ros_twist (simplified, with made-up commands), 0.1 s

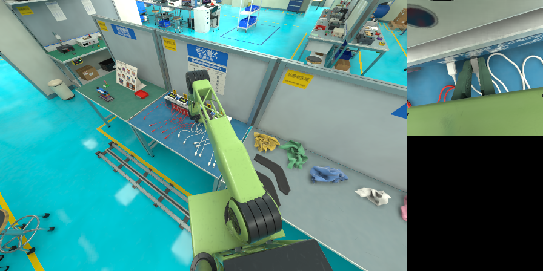R 1014 33 29, 36 -34 -87, -69 -73 0, 15. Base. Head -10 52. Camera 13 182 1088, 61 -11 -79, -17 -99 0

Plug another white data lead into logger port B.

twist: {linear: {x: 0.018, y: -0.013, z: 0.000}, angular: {x: 0.00, y: 0.00, z: 0.00}}
gripper: {position: 0.000}
cmd_vel: {linear: {x: 0.000, y: 0.000}, angular: {z: 0.00}}
head: {pan: 0.00, tilt: 0.00}
